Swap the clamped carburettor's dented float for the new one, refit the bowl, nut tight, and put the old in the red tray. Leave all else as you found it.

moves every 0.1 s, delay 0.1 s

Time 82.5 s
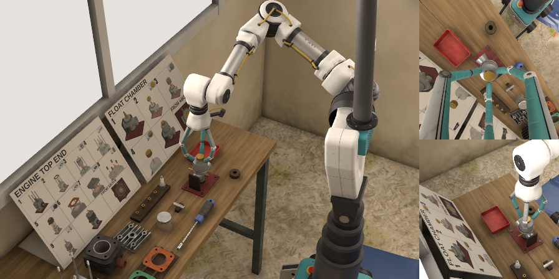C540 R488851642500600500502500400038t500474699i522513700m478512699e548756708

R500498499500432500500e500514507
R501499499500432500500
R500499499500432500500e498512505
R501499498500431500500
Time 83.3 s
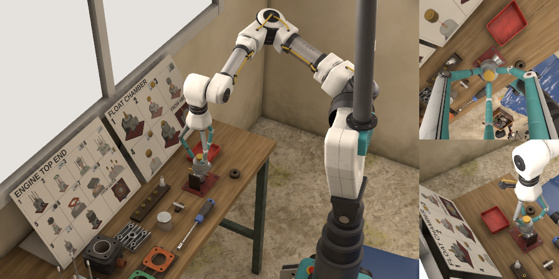C540 R487851642500600499600500503038t500474699i522513700m478512699e547765711

R501499499500443500500
R500499499500465500500
hold
R500499499500495500500
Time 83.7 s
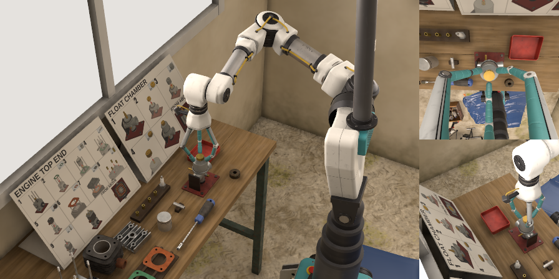C540 R488850642500600500582500558038t500474699i522513700m478512699e547767711

hold
hold
hold
R501499498500501501500t500502500i497498500m502499500
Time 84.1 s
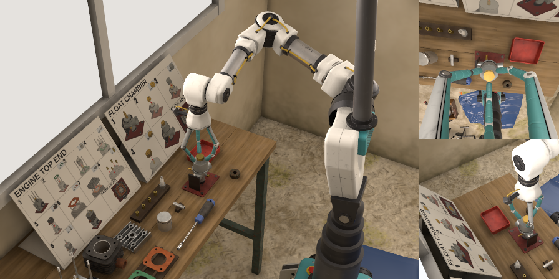C540 R487850642500600500580500560038t500474699i522513700m478512699e547767711

R501499498501502500500t500508500i495497500m507496500
R501499498501503500500t500510500m504498500
R501499499500503500500t500504500i495497500m504498500
R501499499500503500500i499499500m501500500
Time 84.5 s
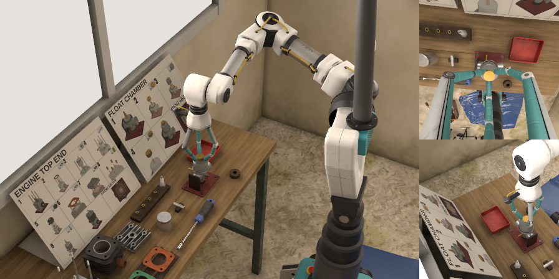C540 R487850642500600500582500558026t500482700i517510700m483510699e547767711

R501499499500506500500t500506498i492495497m508495497
R501499499500523500500t500512496i487492495m514492495
R500499499500544500500t500512496i486493495m514492495e501492498
R500499499500559500500i486493495m513491495
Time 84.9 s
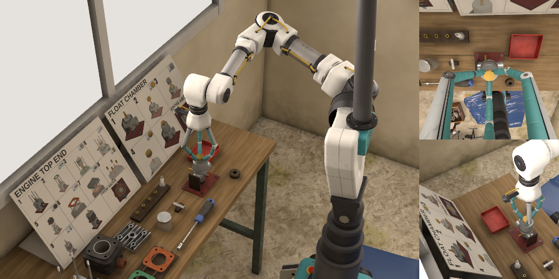C540 R487851642500600500592500538022t500483699i516508699m485509699e547766711

R501499499501566500500t500511497i485493495m513490495
R501499499501568500500t500512496i484492494m514490494e501490497
R501499499501568500500
R501499499500568500500e502487496
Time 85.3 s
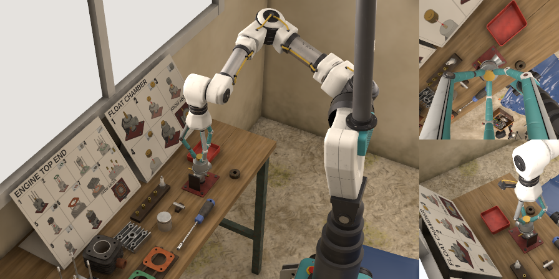C540 R487851642500600500593500464022t500483699i515509699m485509699e547762710

R501499499500569500500t500510497i487493495m513491495
R501499499500569500500m512491496
R501499498500569500500e502488496
R501499498500568500500t500512496i485492494m514490494
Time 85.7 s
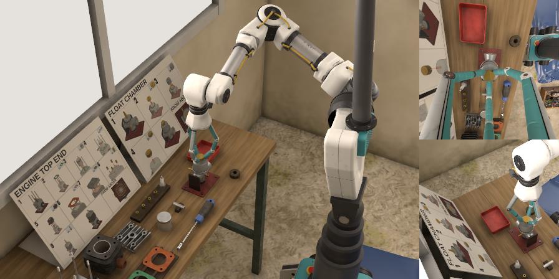C540 R487851642500600500540500408022t500483699i515509699m485509699e548758708

R501499498500568500500e502485494
R501499499501568500500m515490494
R500498499501569500500i486492495e502482491
R500499499500569500500
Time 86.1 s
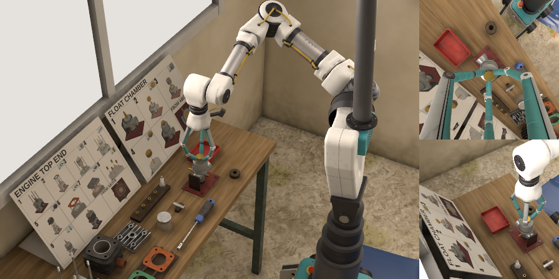C540 R488851642500600500464500407022t500483698i515509699m485508699e548753706

R500499499500569500500e503482491
R501499499500568500500
R501499498500568500500
R501499498500568500500t500513496i484492494m515489494e503482489
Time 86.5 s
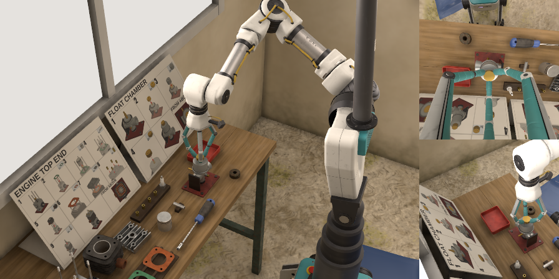C540 R488851642500600500408500460022t500483698i515508699m485509699e549747703

R501499499500569500500
R500498499501569500500
R500499499501569500500m515488494e502481484
R500499499500568500500
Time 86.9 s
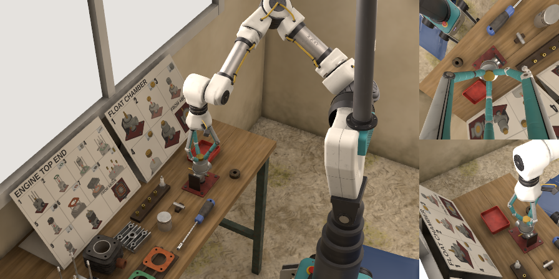C540 R488851642501600500407500537022t500483698i515509699m485508699e550741698

R500499499500568501500e503479481
R501499499500568500500
R501498499501569500500e503477475
R501499499501569500500t500510497i488493495m513491495
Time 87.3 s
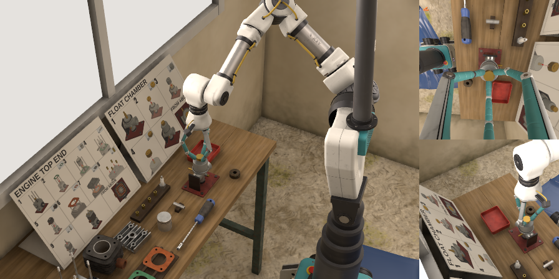C540 R488851642500600500460500592022t500483698i515509699m485508699e551733691

R501499499501565500500e503478472
R501499499500547501500t500511497i487492495m514491495
Rm513490495
R500499499500509500500
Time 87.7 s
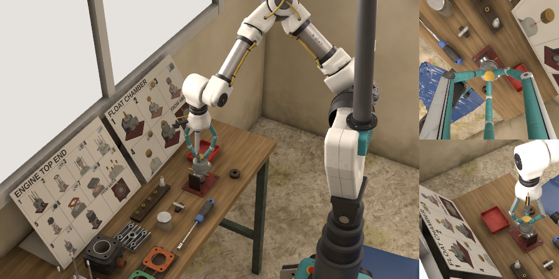C540 R488851642500600500519500598022t500483699i516508699m485508699e552727683

hold
hold
Ri488493496m512491495
R501499499500499500500t500505499i494496498m506495498
R501499499500498500500t500499500i500499500m500500501
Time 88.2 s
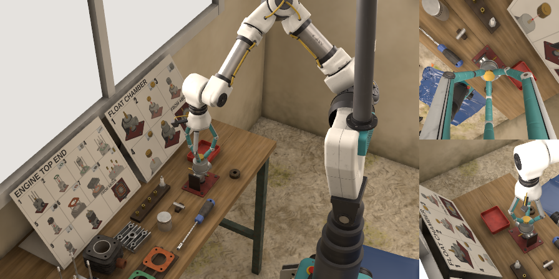C540 R487851642500600500520500598022t500483699i515508699m485508699e552727683

R501499499500485500500i501500500m499500500
R501499498500465500500t500499500i501501500m499501500
R501499498500446500500t500498500i502501500m498501500e497519524
R500499499500436500500t500497500i502501500m498502500
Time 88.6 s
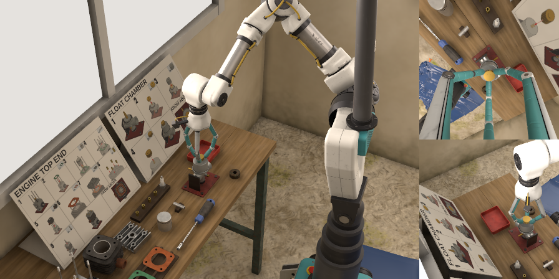C540 R488851642501600500498500600027t500481699i517510699m483509699e552731688

R500499499500433500500t500495500i504502500m496503500e496523525
R500499499500432500500
R500499499500431500500e497523522
R501499499500431500500m499501500
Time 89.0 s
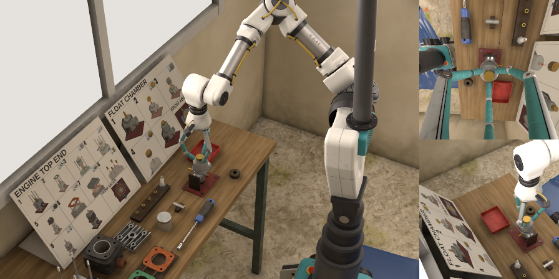C540 R487851642500600500429500570036t500475699i521512699m479512699e550738695

R501499499500431500500e498522519
R501499499500432500500
R500499499500432500500t500499500e498520515
R500499498500432500500
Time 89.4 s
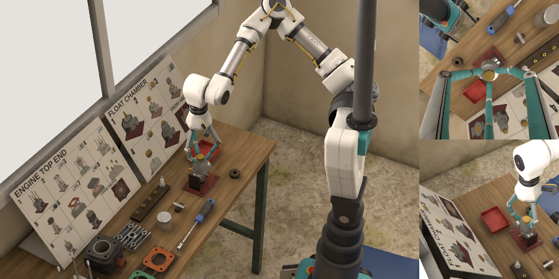C540 R488851642500600500400500498037t500475699i522512699m478512699e550745701

R500499498500431500500e498520513
R501499499500431500500
R501499499500431500500e498519511
R501499499500431500500
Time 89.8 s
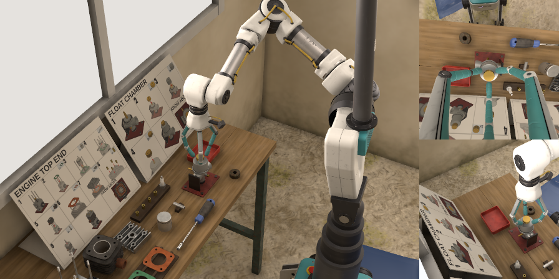C540 R487851642500600500431500428038t500474699i522512699m478512699e549752705

R500499498500431500500e498515507
R501499498500431500500
R500499499500432500500
R501499499501432500500e498515506
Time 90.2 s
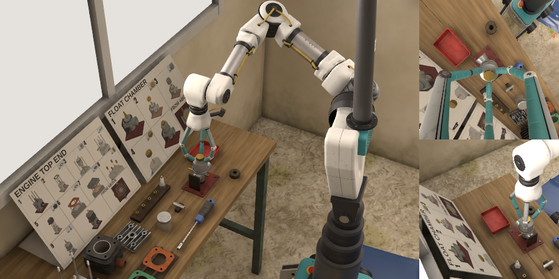C540 R488851642500600500503500400038t500474699i522512699m478512699e548757708

R500499499501432500500
R501499498500431500500e498513505
R501499498500431500500
R501499499500431500500e500514507
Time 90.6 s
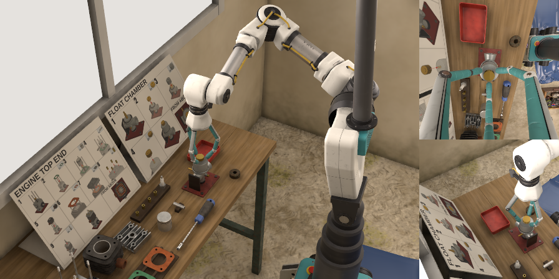C540 R488851642500600500573500431038t500474699i522512699m478512699e548761709

R501499499500431500500
R500499499500431500500e499512504
R500499499500431500500
R500499499500432500500e499511503
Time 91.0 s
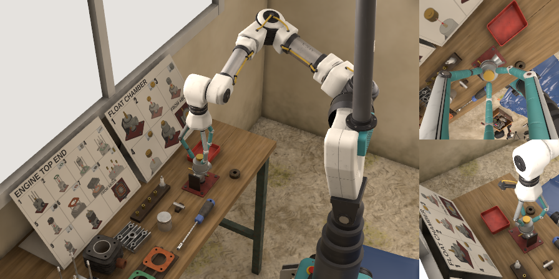C540 R487851642500600500600500504038t500474699i522512699m478512699e547765711

R501499498500443500500
R500499499500464500500
R501499499
hold
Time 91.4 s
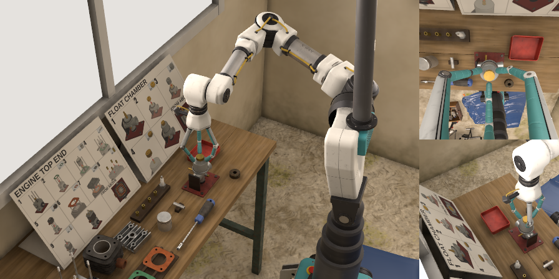C540 R487851642500600500581500559038t500474699i522512699m478512699e547768711

hold
hold
R500499498500501500500t500502500i498499500m502499500
R500499499500502500500t500507500i493496500m507496500
R500499499500503500500t500501500i499500500m501499500
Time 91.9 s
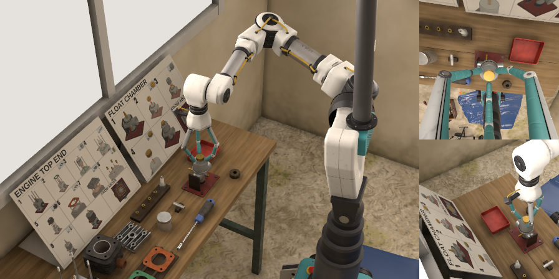C540 R488851642500600500580500560035t500476699i521512699m479512699e547768711

R501499499t500505499i493496498m507496498
R501499499500502500500t500511497i486492495m514492495
R501499498500506500500t500517495i479488492m521488492
R500499498500524500500e500495498
